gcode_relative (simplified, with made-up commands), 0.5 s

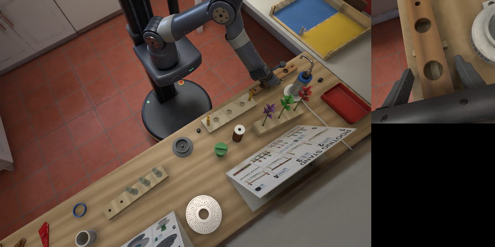R 449 421 828, 0 64 -77, 100 0 0, 66. Base. Camera 820 -246 1815, -39 14 -91, 53 84 -10

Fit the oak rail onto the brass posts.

G91 G1 X0.1 Y1.7 Z-6.6 A0.0 B0.0 C0.0 S26.1
